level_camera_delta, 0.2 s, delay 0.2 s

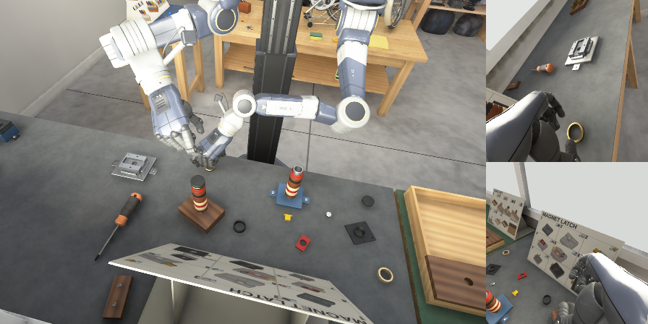R -67 420 413, 51 86 5, 9 0 -100, 26, tips 16 19 107, 16 75 108, 6 43 74, -10 41 66, -21 39 59. L -78 675 573, 0 100 1, 84 0 55, 25, tips 16 -19 106, 16 -75 108, 6 -44 74, -10 -40 66, -21 -39 60. Base. Camera 703, 4 76 65, 100 -5 0

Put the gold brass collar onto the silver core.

R500500500500500500501t500500500i500500500m500500500r500500500l500500500 L499505500500500500501t500500500i500500500m500500500r500500499l500500500 B500500500
